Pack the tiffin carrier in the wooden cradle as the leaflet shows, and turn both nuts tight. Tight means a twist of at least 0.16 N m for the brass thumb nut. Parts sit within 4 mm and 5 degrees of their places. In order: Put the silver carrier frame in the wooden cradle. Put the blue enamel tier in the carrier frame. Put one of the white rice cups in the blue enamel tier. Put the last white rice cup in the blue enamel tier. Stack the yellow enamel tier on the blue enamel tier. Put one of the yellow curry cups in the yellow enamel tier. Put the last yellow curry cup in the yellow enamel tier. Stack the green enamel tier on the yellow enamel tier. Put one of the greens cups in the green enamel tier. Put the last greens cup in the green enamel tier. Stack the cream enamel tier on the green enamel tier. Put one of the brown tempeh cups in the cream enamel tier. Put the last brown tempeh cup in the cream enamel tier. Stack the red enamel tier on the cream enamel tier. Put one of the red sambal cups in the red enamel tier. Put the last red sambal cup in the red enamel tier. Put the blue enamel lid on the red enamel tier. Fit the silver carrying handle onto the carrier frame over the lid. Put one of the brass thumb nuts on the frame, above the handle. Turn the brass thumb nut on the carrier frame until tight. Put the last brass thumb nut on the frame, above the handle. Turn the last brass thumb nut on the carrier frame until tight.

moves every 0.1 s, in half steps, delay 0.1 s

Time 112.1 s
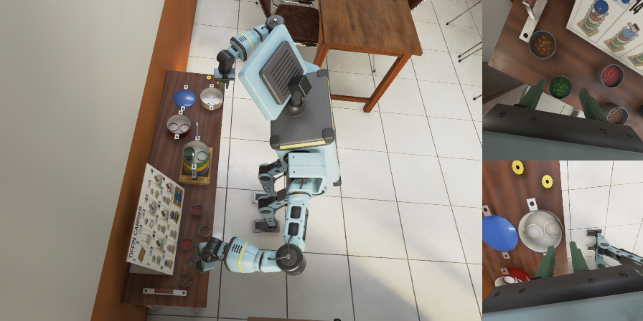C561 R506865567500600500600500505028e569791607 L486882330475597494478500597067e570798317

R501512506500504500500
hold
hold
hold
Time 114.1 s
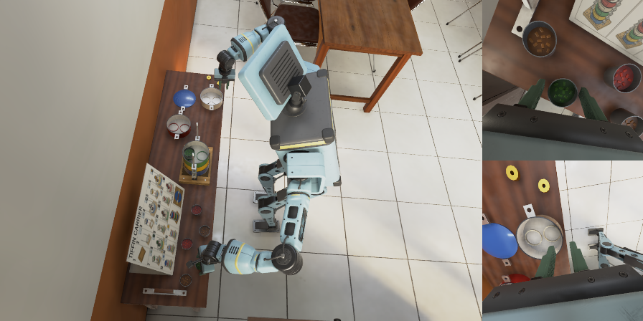C561 R506867568500600500600500504028e569791607 L486890329475597494478500598066e567799318

hold
hold
L500498500
L500486500
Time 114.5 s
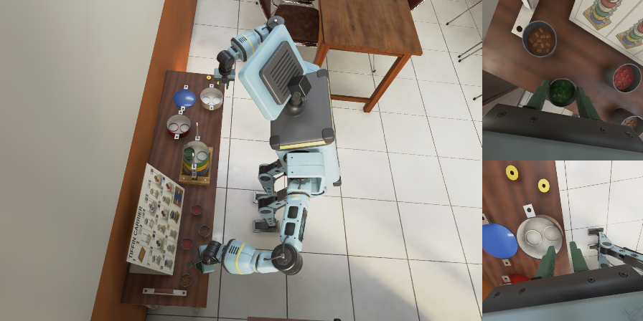C561 R506867568500600500600500504028e569791607 L486890329475597494478500598051e567799318

L499470503
L499458514
L498452533
L495454565502504499500
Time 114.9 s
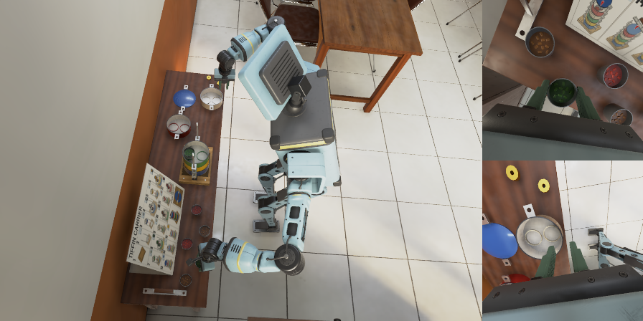C561 R506867568500600500600500504028e569791607 L486882333474596494478500598051e569798318

L496460590502506499500
L495464601500506500500
L495466604500506500500e460492507
L495468604500506500500
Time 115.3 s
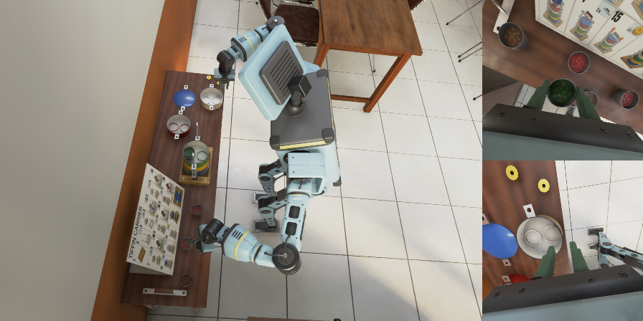C561 R506867568500600500600500504028e569791607 L485874353474597496483500599051e564797319

L495466604500506500500
L497468605501506497500
L495468604502506499500
L495468604500506500500
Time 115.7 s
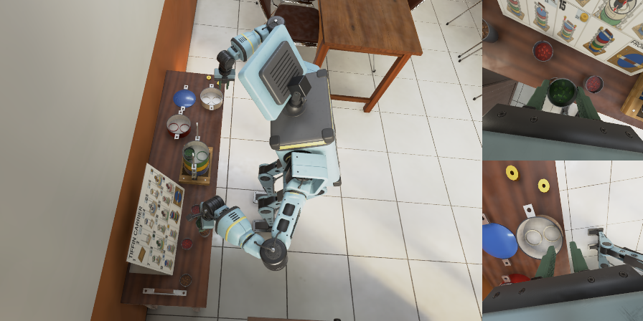C561 R506867568500600500600500504028e569791607 L484866376474597497487500599051e551796323

L495468604500506500500e423488539
L495466604500506500500e422482544
L494466602500506500500e423484551
L495466601500506500500e424484557
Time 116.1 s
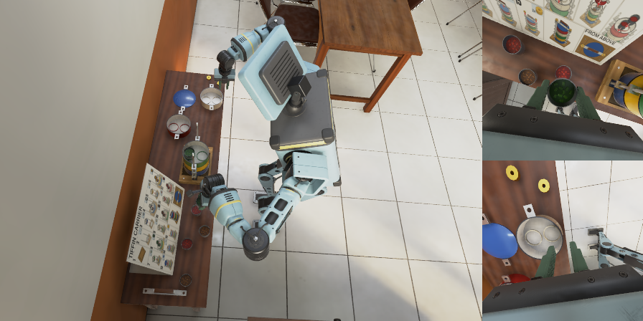C561 R506867568500600500600500504028e569791607 L483858402474597497492501600051e534793333

L496466603502506499500e427482562
L496468603502506499500e429482570
L495466604500506500500
L495468604500506500500
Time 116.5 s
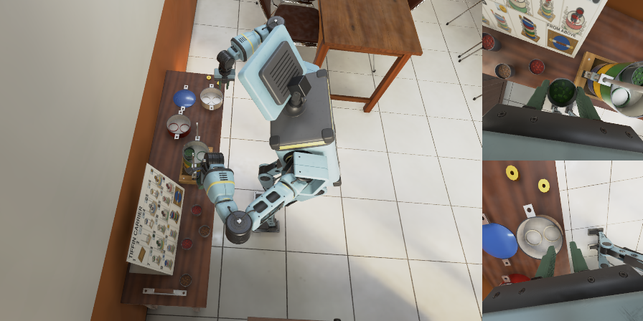C561 R506867568500600500600500504028e569792607 L483852421474597499496500600051e518789348

L494466602501506502500
L494468602501506502500
L495472604500508500500e457478594
L497490600500508500500
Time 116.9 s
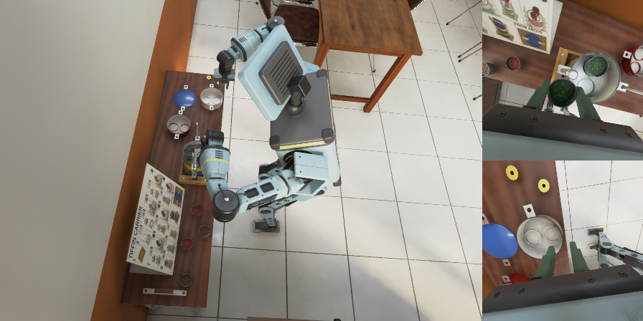C561 R506867568500600500600500504028e569791607 L482845444474597500501501600051e507786367

L496508590
L498528557502504499500
L499530526
L501522506
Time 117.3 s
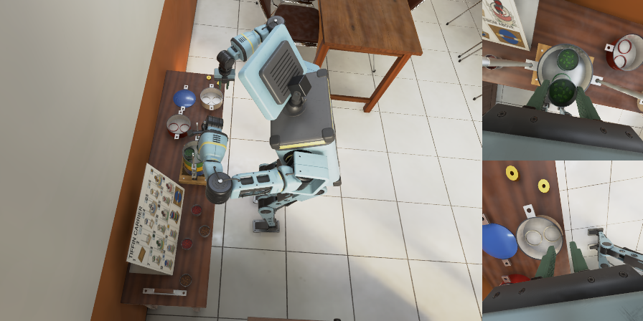C561 R506867568500600500600500504028e569791607 L482850458475597501504500600051e503788380

L500508500
hold
hold
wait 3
L500516500
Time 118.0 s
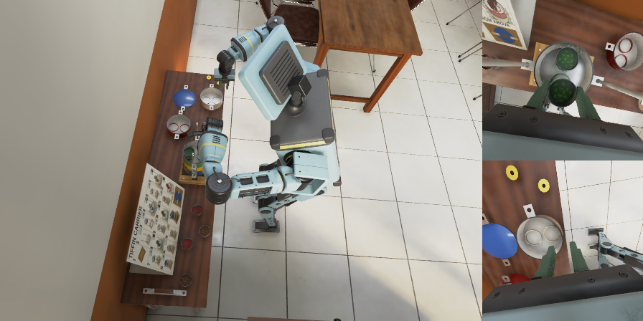C561 R506867568500600500600500504028e569791607 L482850458474597501504500600051e503789380

L500534500
L500542500
L499538498
L499530498
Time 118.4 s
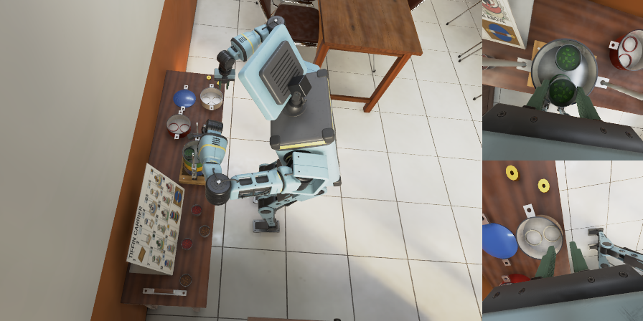C561 R506867568500600500600500504028e569791607 L481857458474597501504500600051e502793380

L500524500
L500518500
L502516499
L500510500
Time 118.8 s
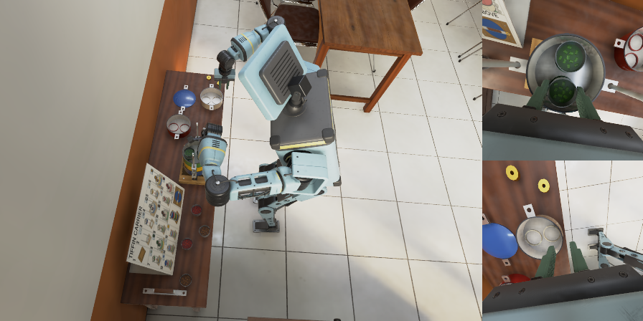C561 R506867568500600500600500504028e569791607 L481863458474597501504500600051e502796380

L500504500
hold
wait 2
L500506500498500501510
L500506500500500500507e499494503
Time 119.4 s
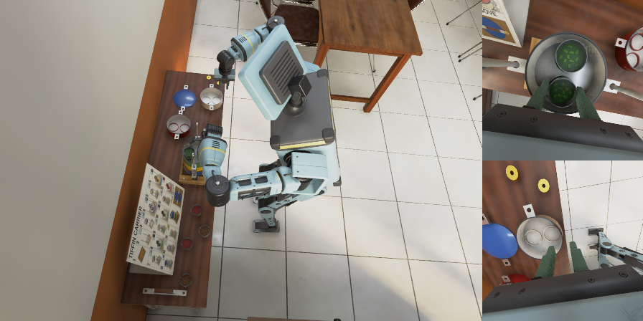C561 R506867568500600500600500504028e569791607 L482863458474597501504500600056e502796381

L500504500500500500500e499494498
hold
R500510500 L500482500
R499528498 L498454501
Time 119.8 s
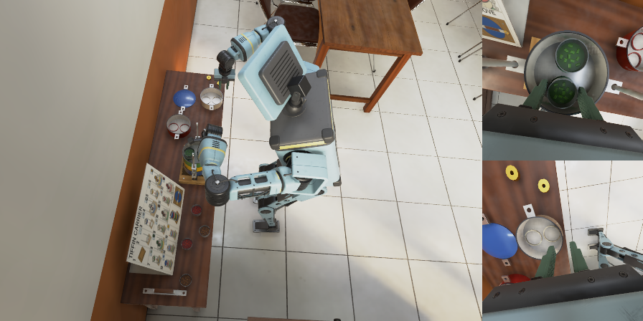C561 R506867568500600500600500504028e569792607 L482863458474597501504500600058e502795381

R500546500 L505440502
R500558500 L513442499
R500556500 L521454481501498502500
R500542500 L525476447500496504500
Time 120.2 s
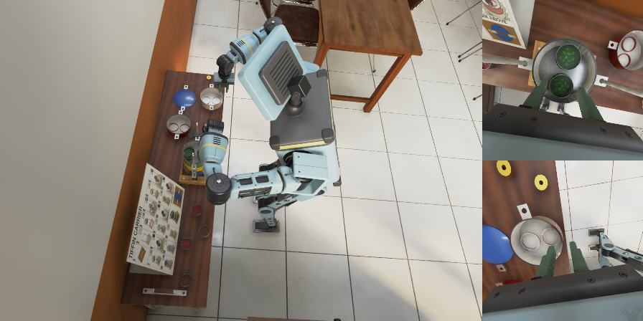C561 R506877568500600500600500504028e565794606 L483851457474596501504500600058e503788378

R501524497 L518494418500494504500
R501508497 L504504401499494503500e536494410
L493508398499496503510
L488510399500496504500
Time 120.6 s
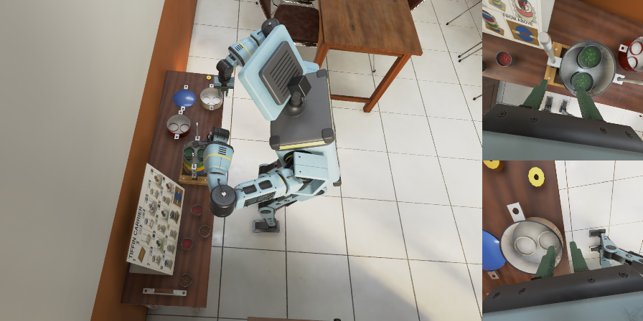C561 R506882567500600500600500504028e565794606 L486850439470596500500500600058e511787360

L490512398500494504500
L489510396498494505500
L489510396498496504500
L490510398499496503500e572504429
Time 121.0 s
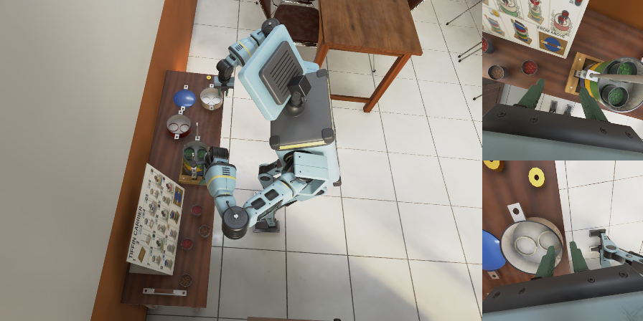C561 R506882567500600500600500504028e565794606 L483852416467594499496500600068e524790341

L488510399500494504500
L488510399500494504500
L489512396498494504500
L489510396498496505500
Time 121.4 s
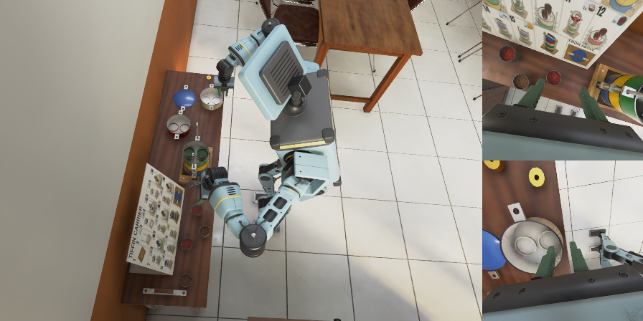C561 R506882567500600500600500504028e564794606 L480854394464593498493500600068e541792328

L490510398500496504500
L488508399500494504500
L488508399498494505500
L489510396498494504500
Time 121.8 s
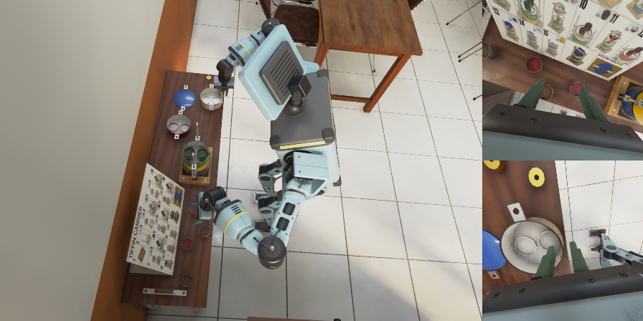C561 R506882567500600500600500504028e564794606 L478856371461592496489500599068e557794321

L489510396499496503500
L487510397500496504500
L490510398498494505500
L490510398498494505500
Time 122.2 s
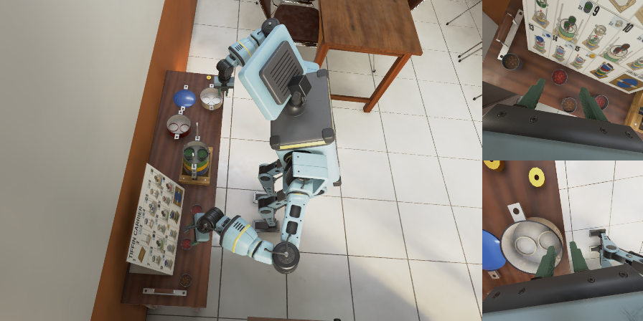C561 R506882567500600500600500504028e564794606 L475859349459591494485500599068e568795318

L490508398498494505500
L489510396
L488512401498496505500
L489518407498494505500
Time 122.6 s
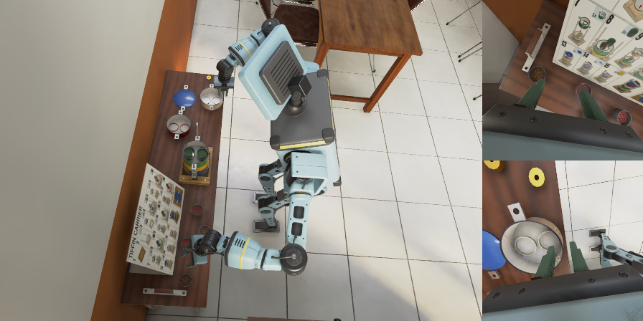C561 R506882567500600500600500504028e564794606 L472861324456589492482500598068e572796317

L494522428498494504500
L497528458499496503500
L497524483
L499512494
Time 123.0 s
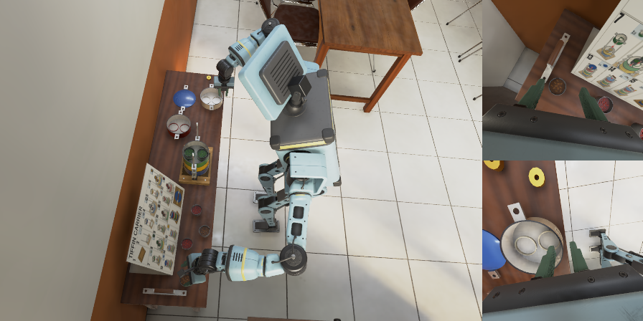C561 R506882567500600500600500504028e564794606 L471866313454588490479500598068e571796317

L500502500
hold
hold
hold
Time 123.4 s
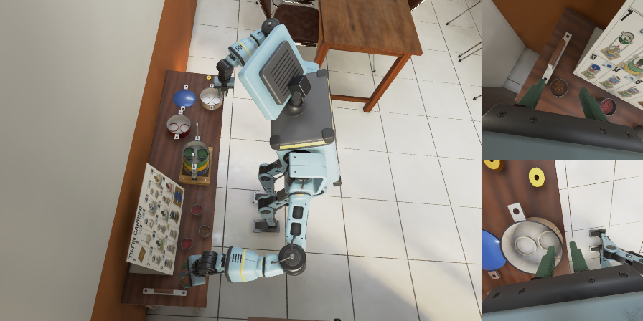C561 R506882567500600500600500504028e564794606 L471867313454588490479500598068e571796317

R500514500
R497528499
R497538499500502500500
R498540497498502501500e488518495
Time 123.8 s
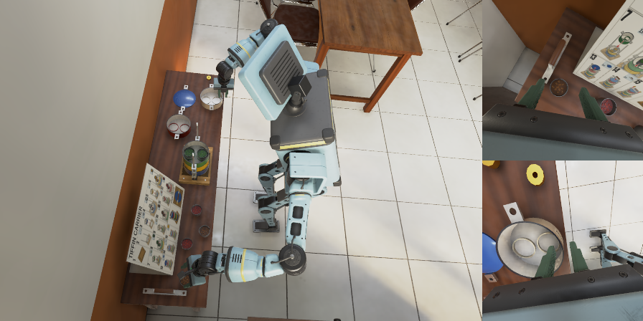C561 R506887567500600500600500503028e562795605 L471867313454588490479500598068e571796317

R499534498e491518496
R500524500
R500512500
hold
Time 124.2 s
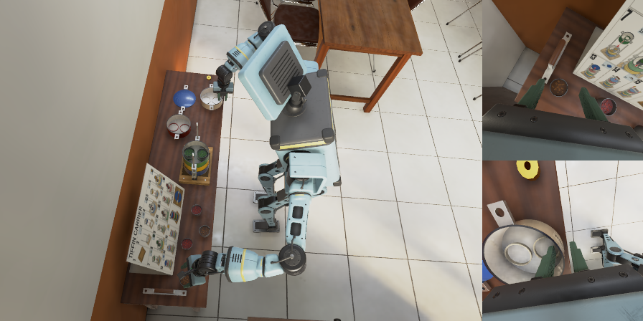C561 R506892567500600500600500503028e561798604 L471867313454588490479500598068e571796317

hold
R500500500500500500472
hold
hold
hold
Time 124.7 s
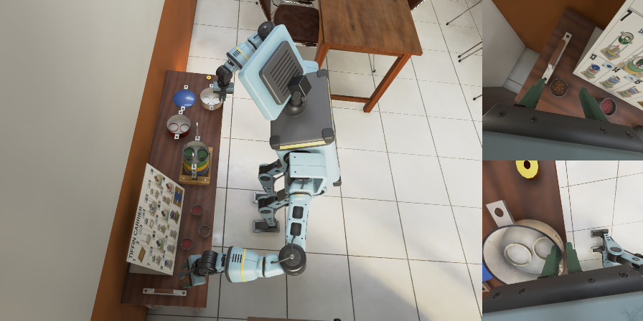C561 R506892567500600500600500503004e561798604 L471867313454588490479500598068e571796317

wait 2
R500498500
R500486500
R500468500
R500450500
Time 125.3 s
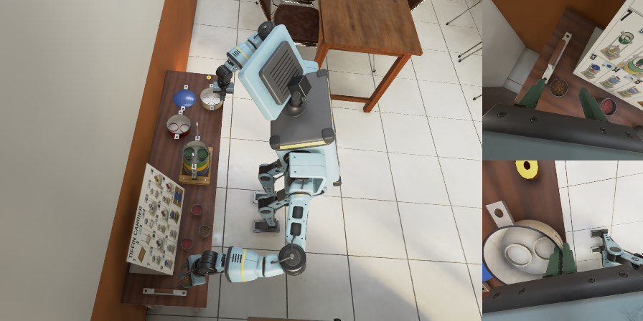C561 R506891567500600500600500503004e562797605 L471867313454588490479500598068e571796317

R499436498
R496416493
R497402486
R492398474
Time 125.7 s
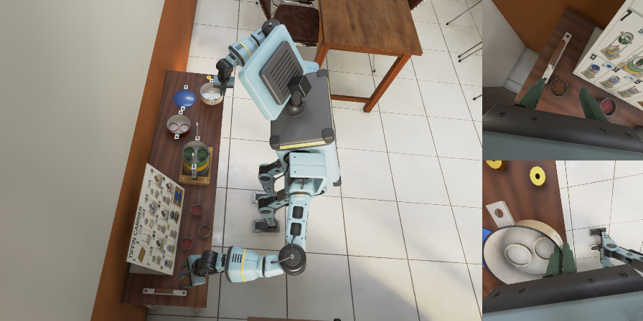C561 R505872566500600499600500503004e567794606 L471867313454588490479500598068e571796317

R487402461
R481408446502502499500e461464488
R478416437
R476424429
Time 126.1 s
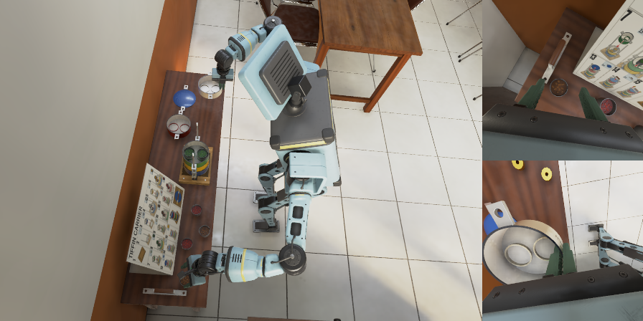C561 R501852555500600500600500502004e560787604 L471867313454588490479500598068e571797317

R474432423500502500500
R473438416
R474442414
R475446411499502503500e434460448
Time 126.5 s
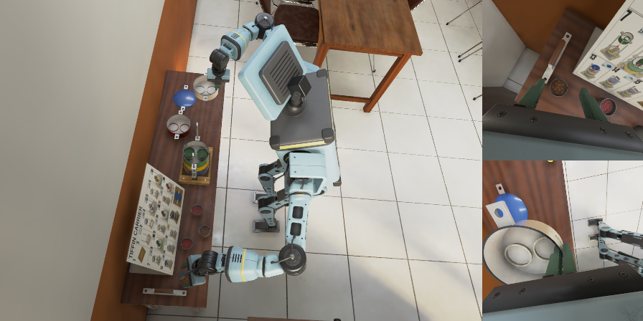C561 R496838537501600500600499501004e545780595 L471867313454588490479500598068e571797317

R475448408e438454443
R476452405e437456434
R480458403500502500500
R481460402
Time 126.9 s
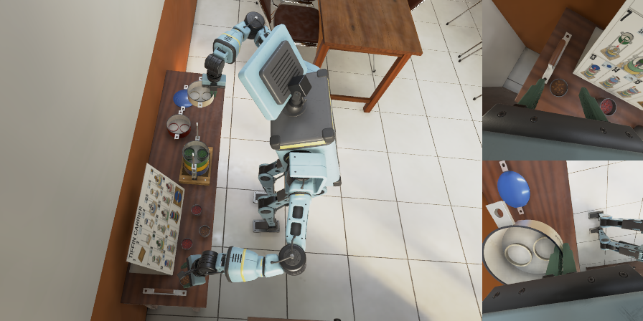C561 R491828518500600500600500500004e531770581 L471867313454588490478500598068e571796317

R481462402
R481462402500502500500e453470417
R483462401e462466416
R482462400e466470411
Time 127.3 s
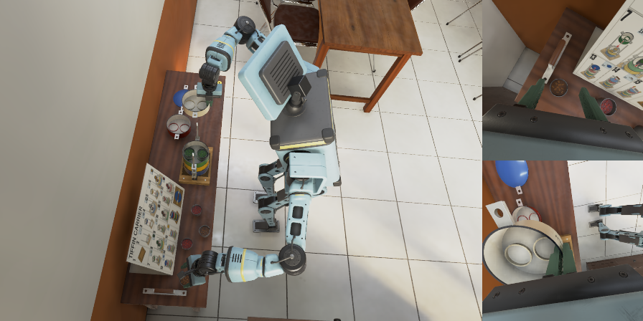C561 R487820497501600500600499498004e520764563 L471867313454588490479500598068e571796317

R480462401499502503500e468478408
R480466401e474482405
R480470401498502501500e480484403
R482484404e483492406
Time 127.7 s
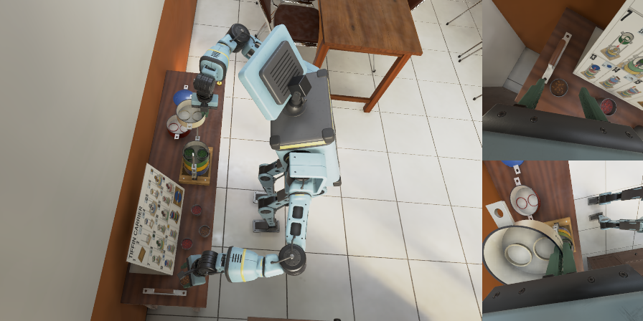C561 R483812475501600500600499497004e514760542 L471867313454588490478500598068e571796317

R485502412499502503500e486504414
R491522443e490510446
R495532475
R497520495
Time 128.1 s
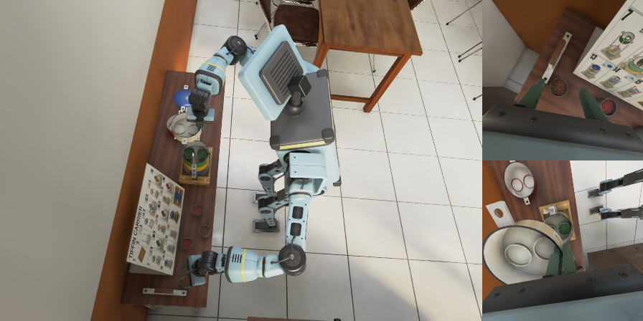C561 R480815459500600500600500496004e512762529 L471867313454588490479500598068e571796317

R500508500500500500500
hold
hold
hold
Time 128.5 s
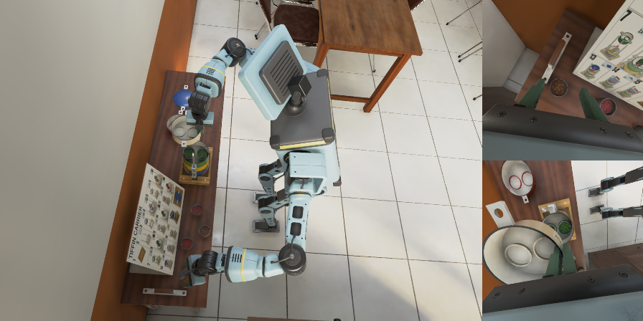C561 R480816459500600500600500496004e511762529 L471867313454588490479500598068e571796317

hold
hold
R519506496498502501500
R536514491498504501500
R544526489
